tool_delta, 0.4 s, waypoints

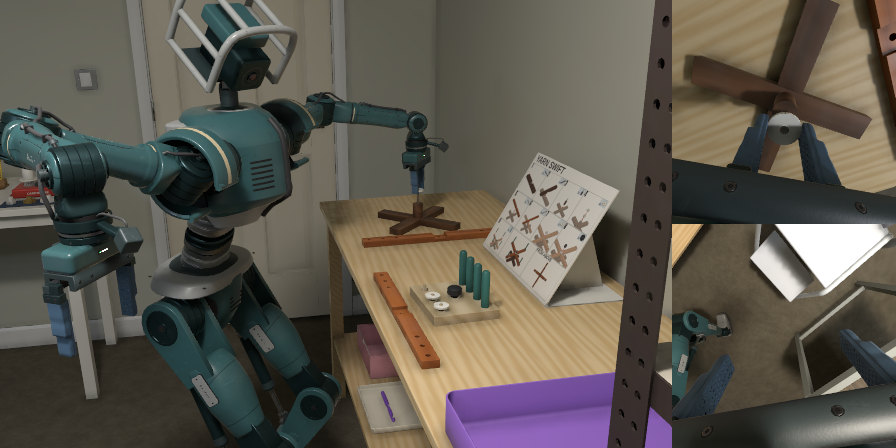R -322 384 794, 0 100 0, -36 0 -93, 110. L 240 544 2039, 3 100 0, -50 2 -87, 33. Base. Camera 659, -1 31 95, 100 3 0

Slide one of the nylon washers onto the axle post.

R500500500 L499500505501501500494 B500500500
